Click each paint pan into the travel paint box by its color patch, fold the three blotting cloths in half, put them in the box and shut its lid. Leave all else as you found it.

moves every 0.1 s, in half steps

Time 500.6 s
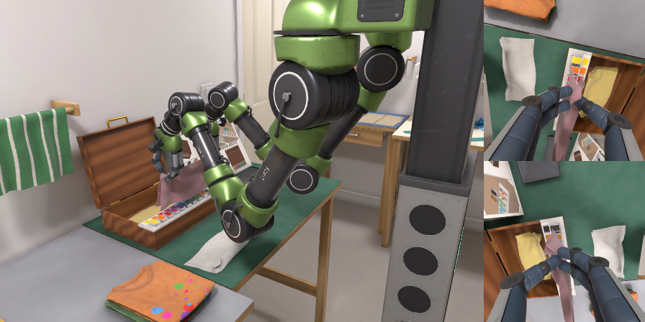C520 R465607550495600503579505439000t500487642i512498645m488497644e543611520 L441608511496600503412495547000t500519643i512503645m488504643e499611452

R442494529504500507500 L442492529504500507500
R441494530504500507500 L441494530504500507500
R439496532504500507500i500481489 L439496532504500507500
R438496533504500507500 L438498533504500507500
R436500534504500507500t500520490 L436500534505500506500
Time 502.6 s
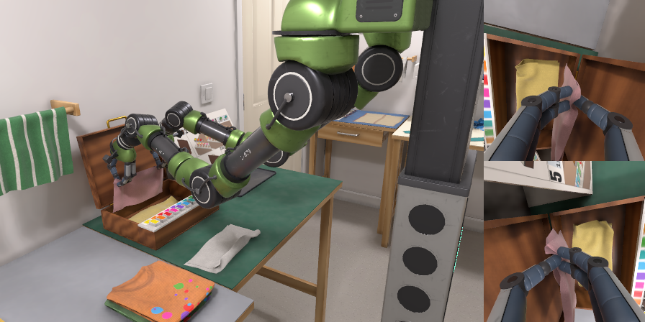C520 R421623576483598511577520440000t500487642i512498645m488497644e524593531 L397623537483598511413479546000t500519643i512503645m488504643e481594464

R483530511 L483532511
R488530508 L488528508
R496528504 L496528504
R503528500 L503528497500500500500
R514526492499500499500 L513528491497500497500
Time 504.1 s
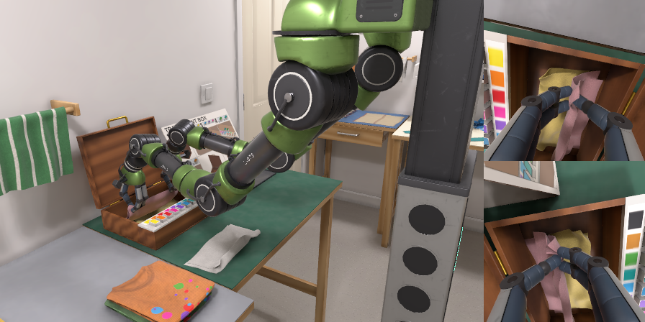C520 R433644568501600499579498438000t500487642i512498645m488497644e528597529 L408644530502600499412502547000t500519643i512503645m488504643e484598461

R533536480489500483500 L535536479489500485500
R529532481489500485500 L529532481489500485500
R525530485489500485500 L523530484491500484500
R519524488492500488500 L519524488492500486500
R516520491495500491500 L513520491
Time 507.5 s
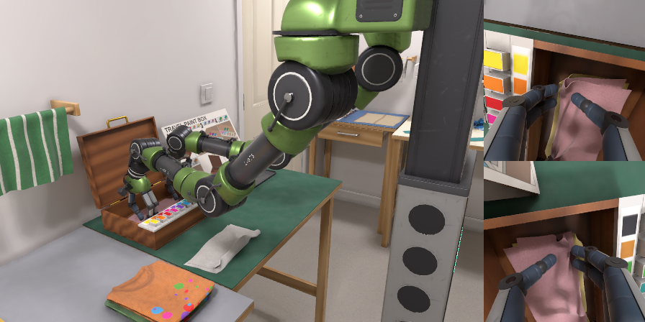C520 R437649565513599492578485439022t500480645i512519646m488519646e526595530 L416648525514599491413517546020t500519646i512482647m488482646e484599461

R507434496507500510500 L504446499505500509500
R509426495507500510500 L504438499508500512500
R512424492508500512500 L501432499508500514500
R513424491508500512500 L501430499509500513500
R517432489508500512500 L503432497508500514500
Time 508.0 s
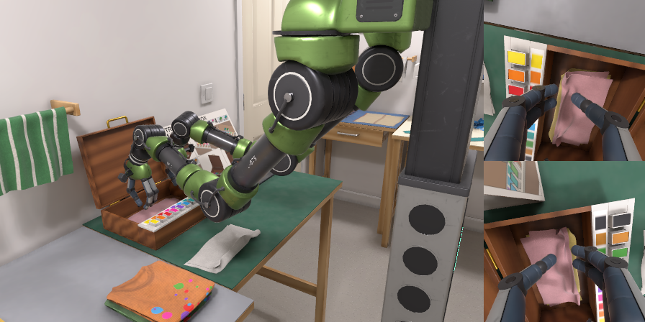C520 R439635564504600497579495439022t500480645i512519646m488519646e529599528 L416635525506600496412507547020t500519646i512482647m488482646e486601459

R519440488507500510500 L504440496509500513500
R516460491 L504458496507500510500
R509478495503500503500
hold
hold
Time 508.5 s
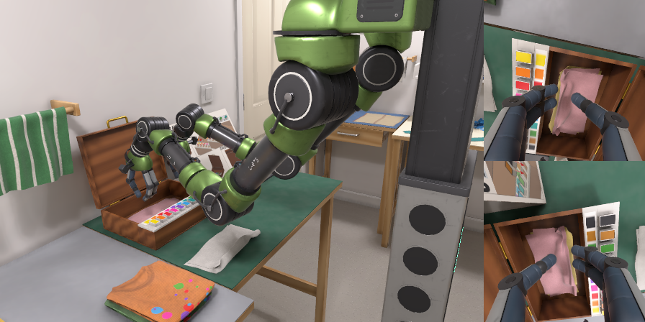C520 R441628563500600500579500439022t500480645i512519646m488519646e532602526 L416629525500600500412500547020t500519646i512482647m488482646e488603458

hold
hold
R493502507
R482508516
R472520526
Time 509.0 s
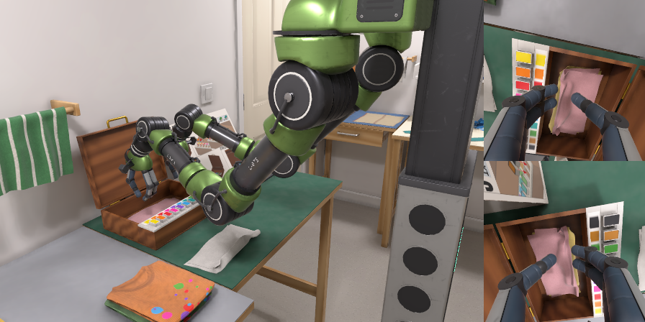C520 R439629565501600500579499439022t500480645i512519646m488519646e531601527 L416628525500600500412500547020t500519646i512482647m488482646e488603458

R469532529
R469546526
R474554522500500503500
R482564516
R487566512
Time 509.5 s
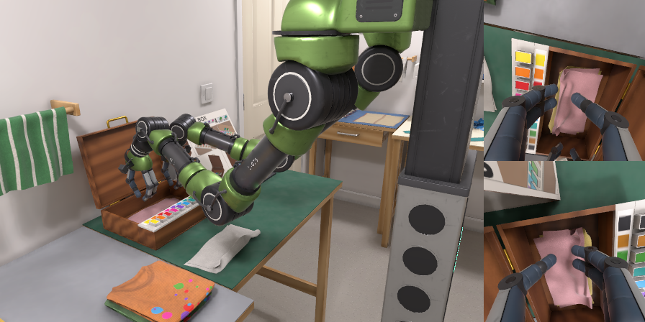C520 R433639569501600500579499439022t500480645i512519646m488519646e527597529 L416629525500600500412500547020t500519646i512482647m488482646e488603458

R491566508
R494564505
R499558501
R501548501
R503530500
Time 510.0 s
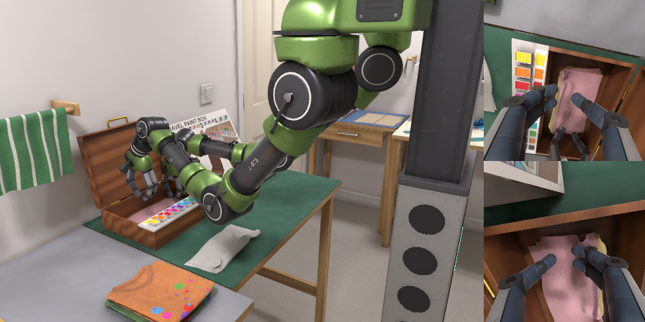C520 R432652571500600500579500439022t500480645i512519646m488519646e527597530 L416629525500600500412500547020t500519646i512482647m488482646e488603458

hold
hold
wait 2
R501498499
R501500499
R501502499
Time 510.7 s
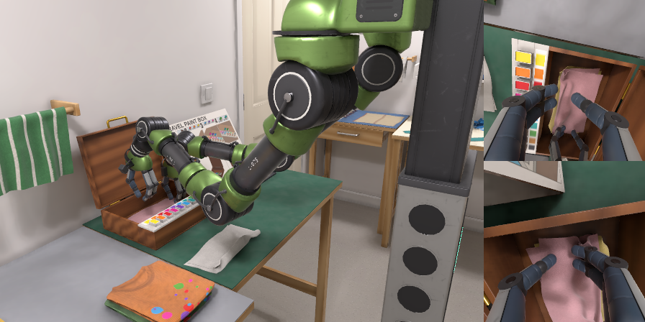C520 R432654571500600500579500439022t500480645i512519646m488519646e527597530 L416629525500600500412500547020t500519646i512482647m488482646e488603458

R501504499
R501504499
R501504499
R501504499
hold
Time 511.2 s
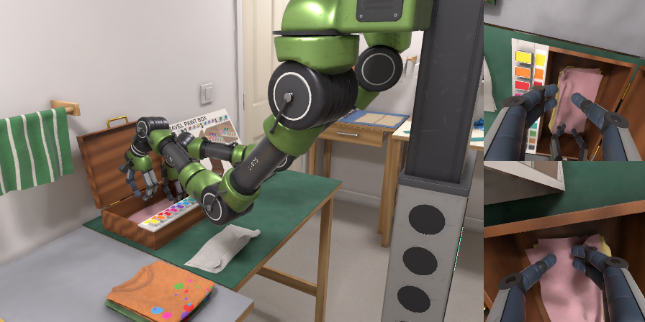C520 R432655571500600500579500439022t500480645i512519646m488519646e527597530 L416628525500600500412500547020t500519646i512482647m488482646e488603458

R504504499
R504504499
R504506499
R501504499
R501506499
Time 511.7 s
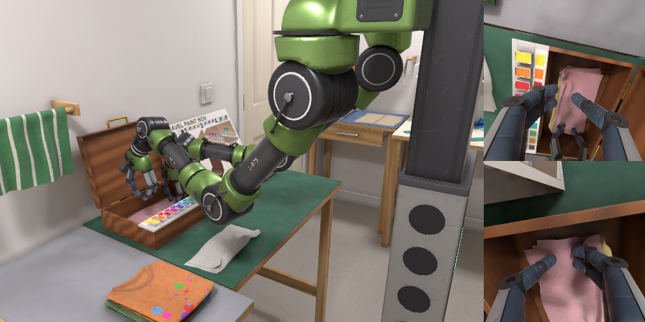C520 R432656571500600500579500439022t500480645i512518646m488519646e527597530 L416628525500600500412500547020t500519646i512482647m488482646e488603458

R501498499
Ri500501500
hold
hold
Rt500501501i500501501
hold
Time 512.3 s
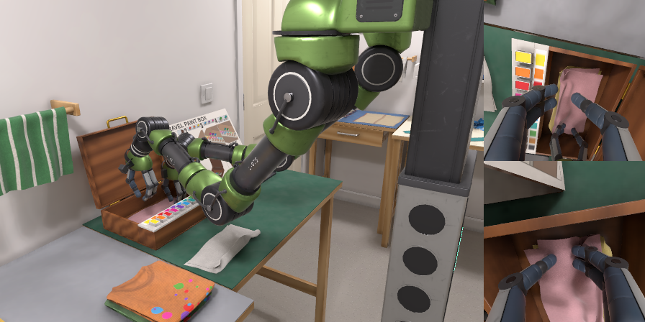C520 R432656571500600500579500439022t500480646i512519647m488519646e527597530 L416628525500600500412500547020t500519646i512482647m488482646e488603458

hold
R499500499
R496500498
R492500500
R489500500
R486500499t500499499
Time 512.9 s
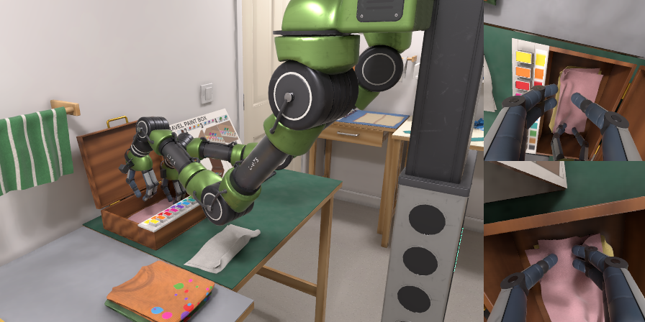C520 R431656571500600500579500439021t500481646i512520647m488519646e526595530 L416628525500600500412500547020t500519646i512482647m488482646e488603458

R487500498
Rt500498500
Rt500498500
R499498499i500499500
hold
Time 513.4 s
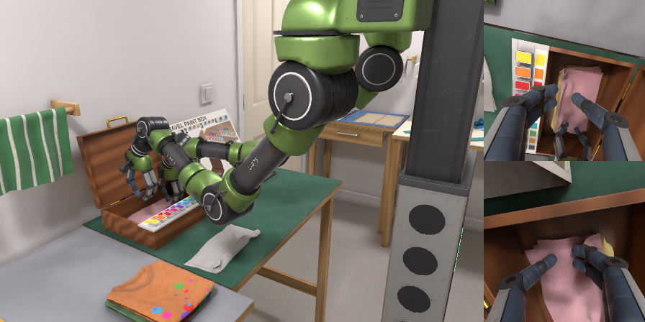C520 R429656571500600500579500439022t500480645i512520647m488519646e524593530 L416628525500600500412500547020t500519646i512482647m488482646e488603458

hold
Rt500499501
Rt500497501i500501500m500501500 Lt500501500i500499500m500499500
R501490499t500494501i500504500m500504500 Lt500505500i500495500m500495500
R503476500t500494500i500505500
R504460499t500495500i500506500
R506446497t500499500i500502500
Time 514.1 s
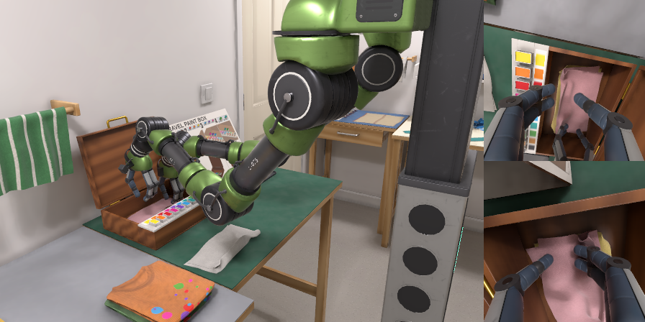C520 R428653571500600500579500439032t500474646i512523647m488523646e524594530 L416629525500600500412500547029t500523646i512478647m488478647e488603458

R509436495t500502500
R513430491i500499500
R520428487 L510498493
R526426481 L519498485
R536428474 L532498476
